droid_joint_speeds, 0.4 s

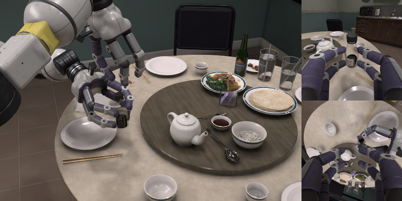R joints 110 14 -80 74 -90 104 115, 812 -80 1103, 27 -4 -96, -53 83 -18, 50, tips 29 -37 235, 29 38 234, -29 38 234, -29 -38 234. L joints 51 29 -50 115 -136 47 -72, 791 -48 915, 59 -75 -29, -79 -62 0, 38, tips 30 31 233, 29 -33 234, -29 -33 234, -29 32 234. Torso joints 470. Camera 776 -1160 1683, 10 84 -54, 99 -12 0

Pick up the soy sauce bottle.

[-0.01, -0.12, -0.15, -0.32, 0.30, -0.06, 0.41, 0.76, 0.000, 0.000, 0.000, 0.000, 0.000, 0.000, 0.000, 0.000, 0.000, 0.000, 0.000, 0.000, 0.01, -0.02, -0.01, 0.01, 0.00, 0.03, 0.02, 0.88, 0.000, 0.000, 0.000, 0.000, 0.000, 0.000, 0.000, 0.000, 0.000, 0.000, 0.000, 0.000, 0.000]
